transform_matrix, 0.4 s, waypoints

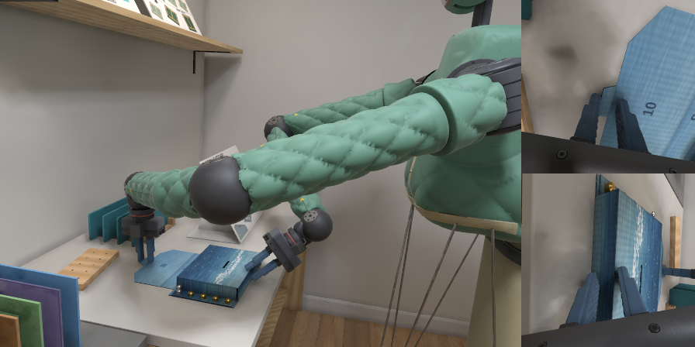R 557 134 35, 73 32 -60, 55 24 80, 25. L 877 114 17, -7 0 -100, -100 4 7, 20. Base. Camera 357 1085 517, 19 -96 -22, -98 -21 5
right matrix: -0.400 0.554 0.730 0.557 0.916 0.237 0.323 0.134 0.006 0.798 -0.602 0.035; gripper: 0.025
left matrix: -0.040 -0.997 -0.066 0.877 -0.999 0.040 0.001 0.114 0.002 0.066 -0.998 0.017; gripper: 0.020
base: 0.000 0.000 0.000

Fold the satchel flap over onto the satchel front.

right matrix: -0.385 0.572 0.724 0.560 0.923 0.236 0.305 0.132 0.003 0.786 -0.619 0.029; gripper: 0.024
left matrix: -0.048 -0.997 -0.064 0.871 -0.999 0.048 0.000 0.114 0.003 0.064 -0.998 0.023; gripper: 0.017
base: 0.000 0.000 0.001
